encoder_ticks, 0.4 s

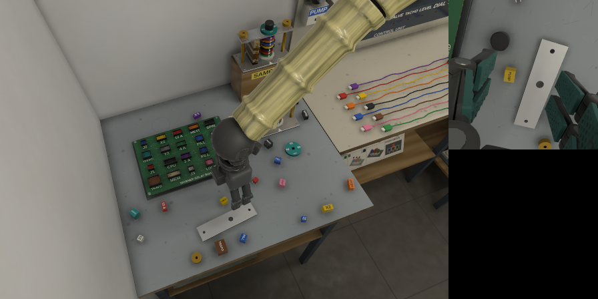R joints 123 18 42 113 -68 -49 2, 647 -26 912, 0 -1 -100, -95 32 0, 66. Torso joints 657. Base. Camera 396 246 1679, 39 -38 -84, -71 -70 -2
3446,2257,2529,3334,1271,1493,2066,66,657,0,0,2048

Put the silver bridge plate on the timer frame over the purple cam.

3424,2198,2541,3336,1256,1524,2120,66,658,0,0,2048
